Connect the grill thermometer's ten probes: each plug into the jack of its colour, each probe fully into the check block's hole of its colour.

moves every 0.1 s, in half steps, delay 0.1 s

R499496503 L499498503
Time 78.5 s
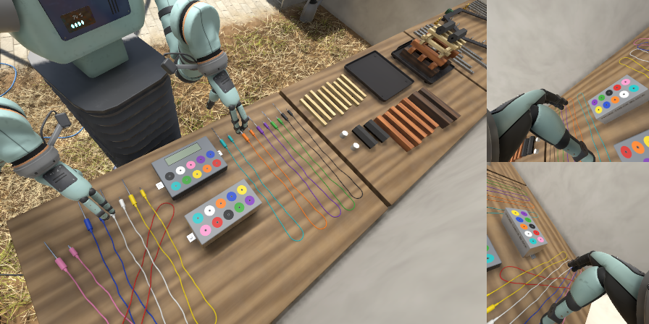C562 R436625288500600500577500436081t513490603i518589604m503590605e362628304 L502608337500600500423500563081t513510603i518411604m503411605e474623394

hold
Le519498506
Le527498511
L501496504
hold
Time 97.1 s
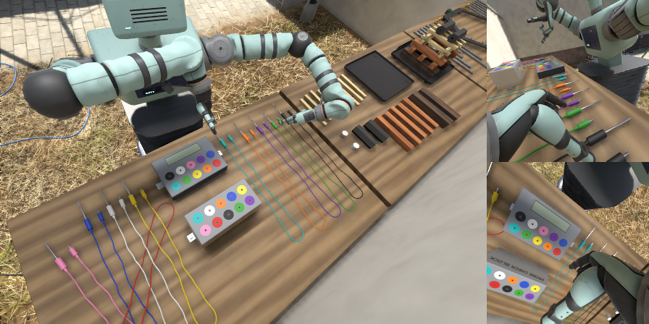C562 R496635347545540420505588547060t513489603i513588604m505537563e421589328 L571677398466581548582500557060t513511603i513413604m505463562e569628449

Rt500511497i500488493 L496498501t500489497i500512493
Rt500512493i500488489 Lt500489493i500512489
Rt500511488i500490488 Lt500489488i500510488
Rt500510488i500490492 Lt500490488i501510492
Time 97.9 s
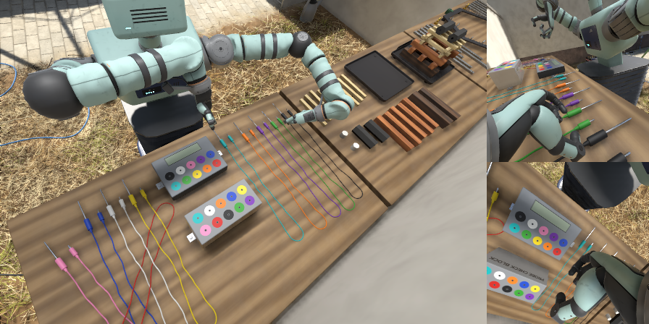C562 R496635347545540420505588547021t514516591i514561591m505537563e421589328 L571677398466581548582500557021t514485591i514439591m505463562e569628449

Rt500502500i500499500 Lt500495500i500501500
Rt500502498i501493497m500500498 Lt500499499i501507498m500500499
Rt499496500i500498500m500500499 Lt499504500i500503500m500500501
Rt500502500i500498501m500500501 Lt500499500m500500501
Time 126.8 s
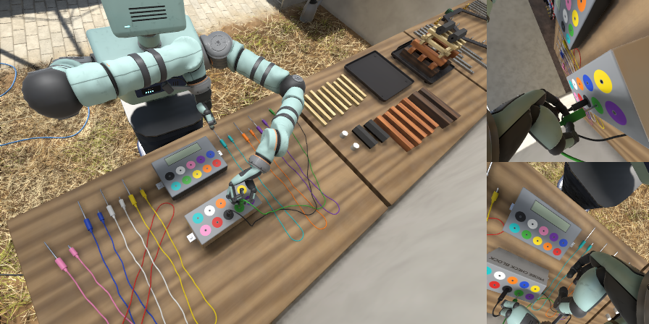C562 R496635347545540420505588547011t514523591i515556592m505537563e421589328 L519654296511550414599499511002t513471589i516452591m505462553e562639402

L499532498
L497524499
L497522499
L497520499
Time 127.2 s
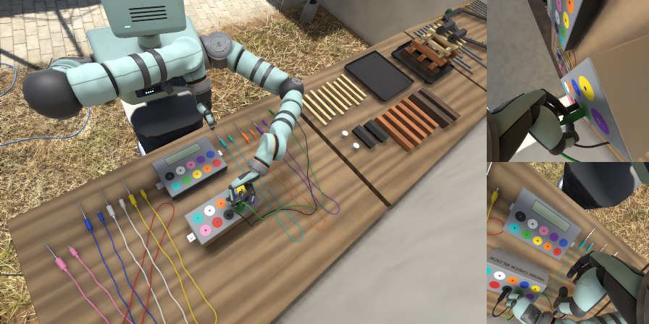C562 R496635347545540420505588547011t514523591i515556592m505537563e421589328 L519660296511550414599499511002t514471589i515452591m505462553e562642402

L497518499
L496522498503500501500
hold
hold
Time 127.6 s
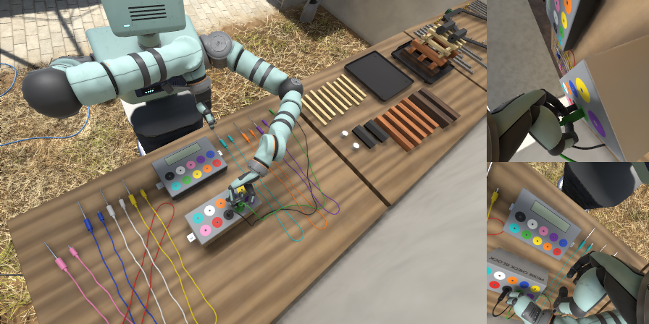C562 R496635347545540420505588547011t514523591i515556592m505537563e421589328 L519660296510550414599499512002t512471588i515452591m505462553e562643402

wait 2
L497508499500500500500t503488495i502512494
L497500499t501500500i500501500
L497498499498500501500t500501500i500499500
L496498501t500501500
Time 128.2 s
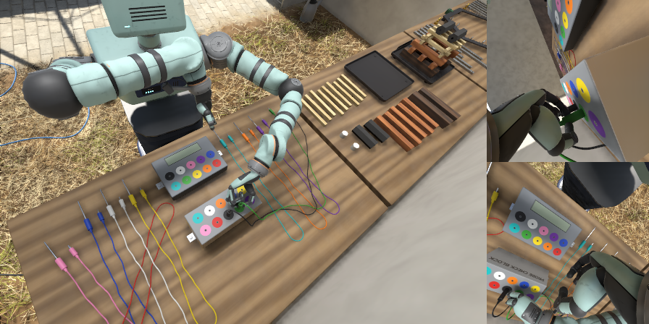C562 R496635346545540420505588547011t514523591i515556592m505537563e421590327 L519660296510550414599500512003t512472589i517451591m505462553e562643403

L495484513t499502500i499499500
L496470529503500501500t500503500i500498499
L509474559512496504500t499504500i499497499
L524490585526494509500t500502500i499496499m500501502
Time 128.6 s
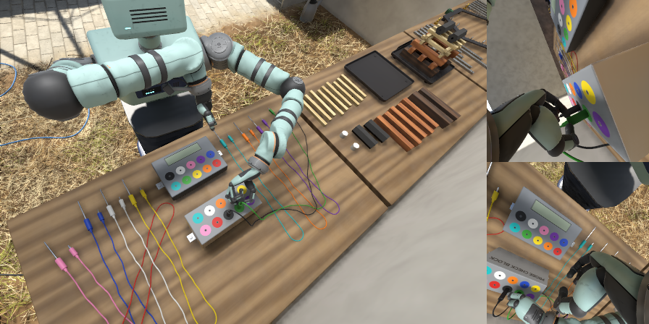C562 R496635346545540420505588547011t514523591i515556592m505537563e421589328 L519658299510550414599501512006t512474589i515449591m505462553e564642405

L531504592540492516500t502501501i500497501m500501505
L533516588550488520500i500498501m500502506
L533520581555488521500m500501506
L532520575555488521500t502501501m500500505
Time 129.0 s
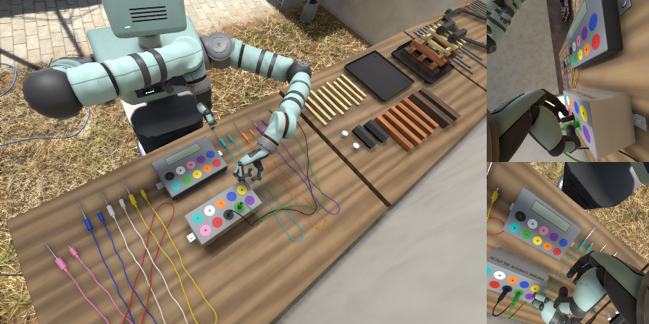C562 R496635347545540420505588547011t514523591i515556592m505537563e421589328 L526659318509572431598507520010t513476589i515445591m505463557e569635419

L529518572555488521500
L528520570555488521500m500500502
L529520567556488522500
L529522567556488522500
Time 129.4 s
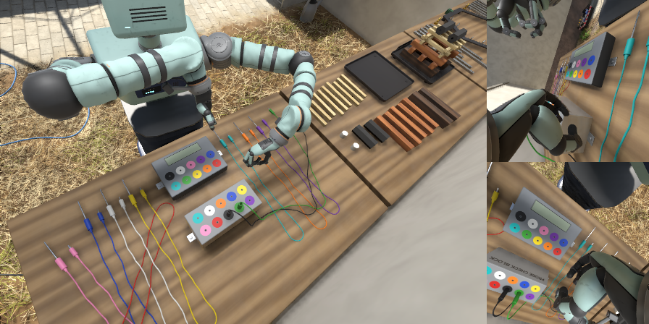C562 R496635346545540420505588547011t514523591i515556592m505537563e421589328 L533665335500594467594511533011t514477590i515445591m505463562e570631426

L527522569555488521500
L528524570555486521500
L529526572555486521500
L530528576555488521500
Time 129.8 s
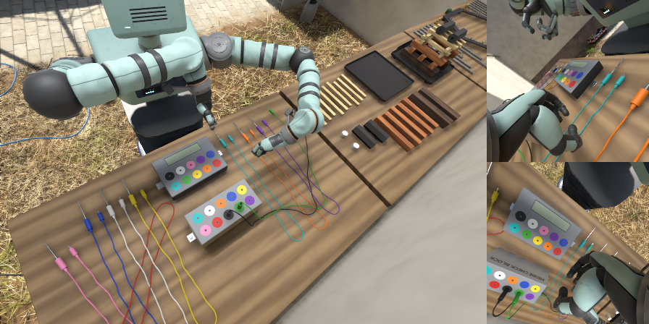C562 R496635346545540420505588547011t514523591i515556592m505537563e421589328 L539671352486599507588510546011t515477590i515445591m505464562e570630430

L532532582552490520500
L532536582548490518500
L523532569535492512500
L512524550519496506500
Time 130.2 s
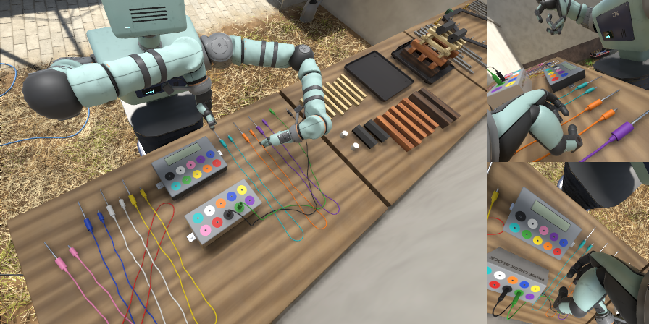C562 R496635346545540420505588547011t514523591i515556592m505537563e421589328 L546678370470586541583502556011t515477590i515445591m505464562e571631435

L504512527509498503500
L498502508
hold
hold
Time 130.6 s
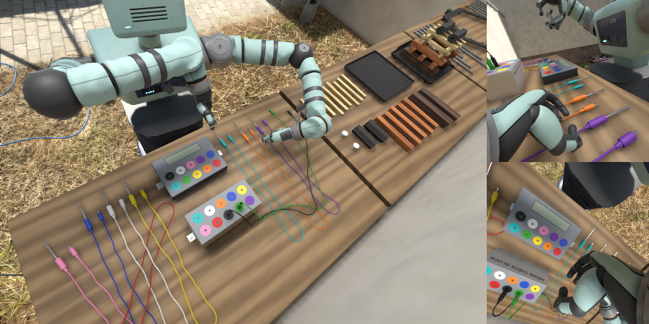C562 R496635346545540420505588547011t514523591i515556592m505537563e421589328 L548681377466581548581500558011t515477590i515445591m505464562e571632438

hold
hold
L490516517495500496500
L481534532494500495500
L477530537495498496500
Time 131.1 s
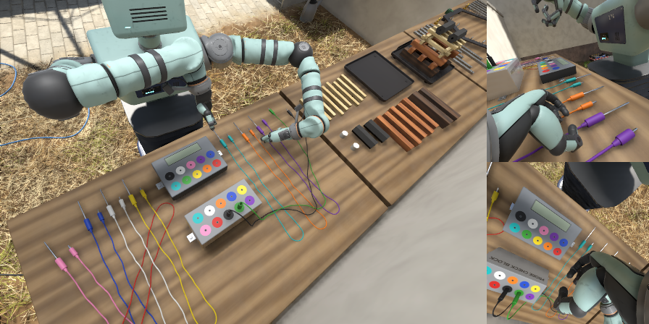C562 R496635346545540420505588547011t514523591i515556592m505537563e421589328 L547684379467582546581500558011t515477590i515445591m505464562e571631439

L479520533
L482512524500500500500
L486508515
L490504507
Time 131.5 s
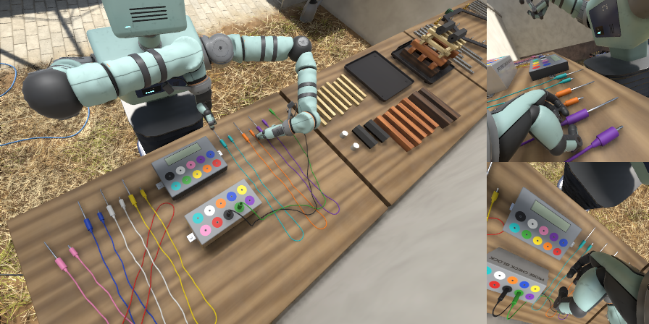C562 R496635346545540420505588547011t514523591i515556592m505537563e421589328 L543689385468583545581500559010t515477590i515445591m505464562e570630446

hold
Li499499501
Lt499500501
Lt500498501i500502501
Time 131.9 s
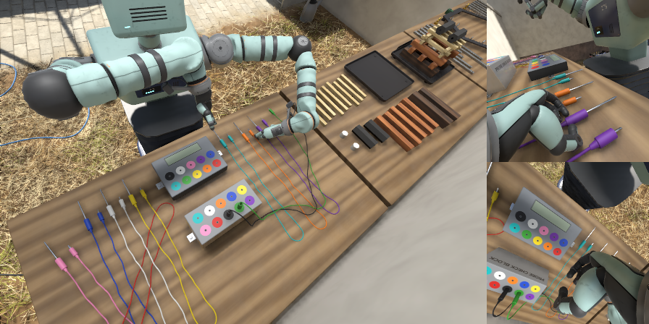C562 R496635346545540420505588547011t514523591i515556592m505537563e421589328 L543689386468583545581500559010t515477590i515445591m505464562e570630446

Lt499495501i500504501
Lt500495500
Li500505500
Lt499502500i500505500
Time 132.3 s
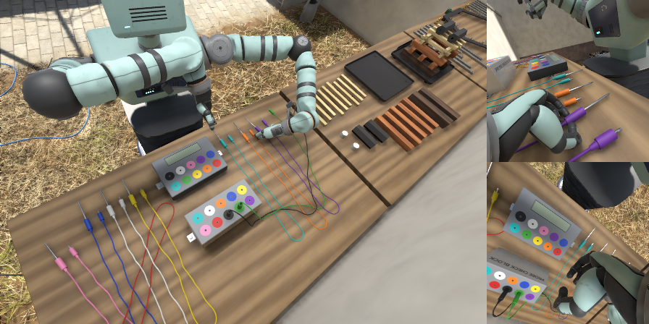C562 R496635346545540420505588547011t514523591i515556592m505537563e421589328 L543689386468583545581500559005t515474591i515448591m505464562e570630446

Li500501500
Lt500495497i501505497m500500499
Lt501487494i502510494m500500497
L499498503t501482491i503514491
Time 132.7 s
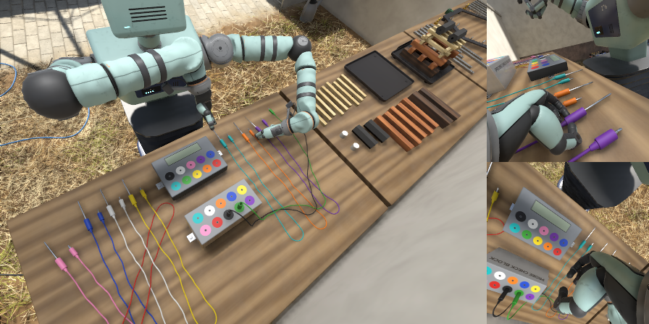C562 R496635346545540420505588547011t514523591i515556592m505537563e421589328 L543690386468583545581500559004t515474590i515451590m505464561e570630446

L500484500t501484492m500500497
L500466490497502499500t502486493i503513493m500500497
L501448463487504495500t502490496i502511495
L501436434475506488500t501495498i501507497m500500497
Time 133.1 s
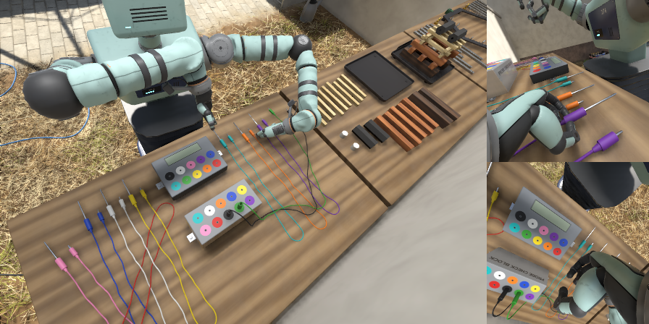C562 R496635346545540420505588547011t514523591i515556592m505537563e421589328 L543685384469585543582501558001t515471589i515451590m505463558e570629446

L499432413462510483500t501495498i501507497
L495430400450514480500t501494497i502508496m500500498
L492434399444516478500t501491496i502509495m500500498e500488457
L490438403441516477500t501489495i502511494e499490462
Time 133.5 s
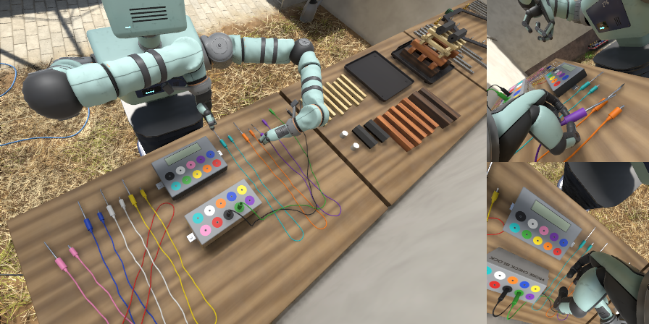C562 R496635346545540420505588547011t514523591i515556592m505537563e421589328 L544671363483597516587507549002t515472589i516451591m505463555e570628439

L486440408441514477500t502487494i502512493m500499498
L485442411441514477500t502486493i502514492
L485444411438516477500t503484492i504515491
L484446409438516477500
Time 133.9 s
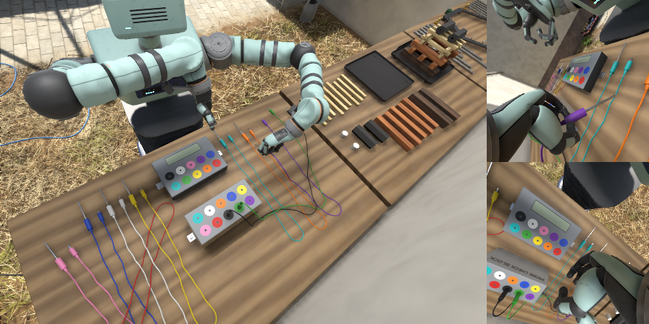C562 R496635346545540420505588547011t514523591i515556592m505537563e421589328 L542659341500596474593510534002t515472589i516451591m505463553e570627431

L480446407441514477500t503483492i504516490
L478446404441514477500
L473444400441516477500
L467444402445514477500
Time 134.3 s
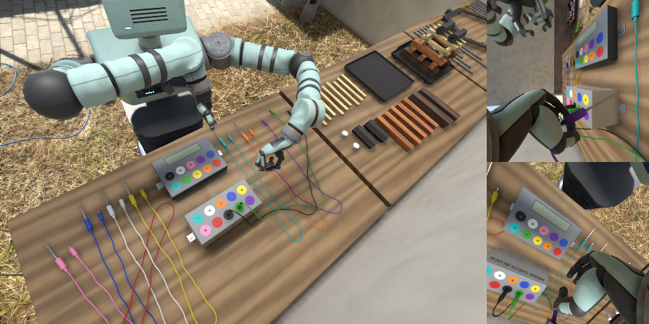C562 R496635346545540420505588547011t514523591i515556592m505537563e421589328 L538646318509575434598506519002t515471590i515451591m505462553e569629421

L457456423459510482500
L452468448471506489500
L461484471482504495500
L473498489491502497500
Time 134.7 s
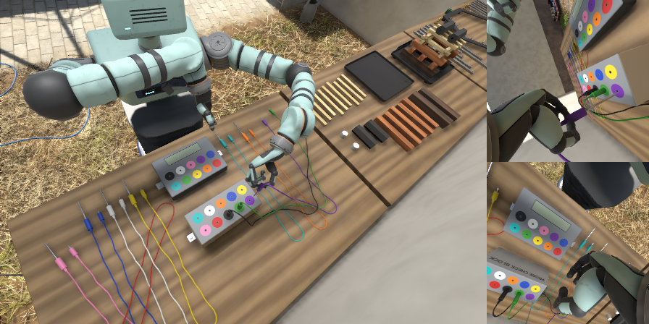C562 R496635346545540420505588547011t514523591i515556592m505537563e421589328 L530638302510553416599499511002t515471590i515451591m505462553e565631409

L484506498t502488494i503513492
L492508503t502492497i502509495m500499499
L495506503t501493497i501508496
L495504503
